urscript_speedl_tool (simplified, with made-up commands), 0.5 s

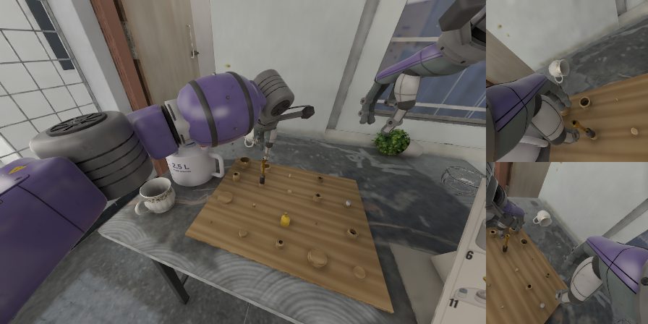R 278 132 327, 0 100 0, -5 0 100, 38, tips 15 20 125, 24 73 126, 6 73 126, -10 40 66. L 71 277 446, 1 100 0, 1 0 -100, 44, tips 15 -18 124, 24 -76 125, 6 -76 125, -10 -40 66. Base. Head -3 35. Camera 435, 0 58 81, 100 0 0

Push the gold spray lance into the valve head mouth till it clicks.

right: speedl(in_tool([0.000, 0.000, 0.000, 0.00, 0.00, 0.00]), a=5)
right: rq_move(155)
right: set_thumb([0.000, 0.000, 0.000])
right: set_index([0.000, 0.000, 0.000])
right: set_middle([0.000, 0.000, 0.000])
right: set_ring([0.000, 0.000, 0.000])
left: speedl(in_tool([-0.005, 0.001, 0.025, 0.00, 0.00, 0.00]), a=5)
left: rq_move(161)
left: set_thumb([0.000, -0.007, 0.000])
left: set_index([0.000, 0.008, 0.001])
left: set_middle([0.000, 0.008, 0.000])
left: set_ring([0.000, 0.000, 0.000])
set_base([0.000, 0.000, 0.000])
set_head([0.00, 0.00])
